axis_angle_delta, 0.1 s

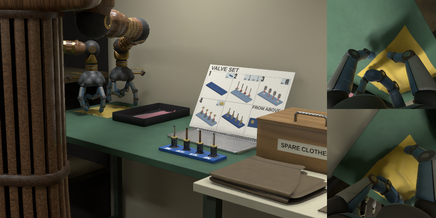R 902 -179 879, 0 0 -100, -82 57 0, 0, tips 0 35 115, 94 0 179, 0 -7 140, -94 0 179. L 731 -64 877, 0 0 -100, 57 82 0, 77, tips 0 35 181, 38 0 179, 0 -61 183, 26 0 114. Base. Camera -1744 -708 1377, 97 11 -20, 12 -99 0

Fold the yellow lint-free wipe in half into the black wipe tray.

right position: 0.0 0.0 0.0; thumb: 0.0 -0.1 0.5; index: -1.2 0.0 0.2; middle: 0.0 -0.6 -1.0; ring: 1.3 0.0 0.1
left position: 0.0 0.0 0.0; gripper: 5.8; thumb: 0.0 -1.1 -0.2; index: -0.1 0.0 0.0; middle: 0.0 0.9 0.0; ring: 0.0 0.0 0.0
base: 0.0 0.0 0.0
